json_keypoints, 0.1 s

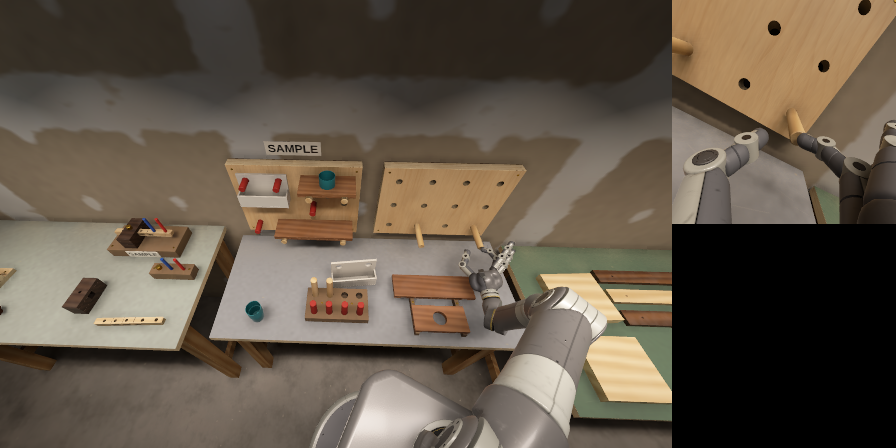R 813 -43 141, 91 41 4, 34 -80 50, 37, tips 0 -33 176, 30 125 157, 0 27 173, -30 125 157. Base. Head 28 50. Camera 2 190 1045, 57 30 -76, 47 -88 0
{"arm": {"points": [704.1, -92.2, 136.7, 803.7, -20.1, 127.0, 823.1, -65.9, 155.6], "thumb": [0.0, -33.2, 175.6], "index": [30.3, 124.5, 157.2], "middle": [0.0, 27.5, 172.7], "ring": [-30.3, 124.6, 156.7]}, "base": [0.0, 0.0, 0.000], "head": [0.488, 0.874]}

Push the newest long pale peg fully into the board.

{"arm": {"points": [722.3, -79.5, 135.6, 819.0, -2.7, 122.2, 842.3, -53.1, 153.8], "thumb": [0.0, -33.1, 175.5], "index": [30.3, 124.0, 157.5], "middle": [0.0, 33.5, 179.8], "ring": [-30.3, 124.3, 156.9]}, "base": [0.1, 0.0, 0.000]}
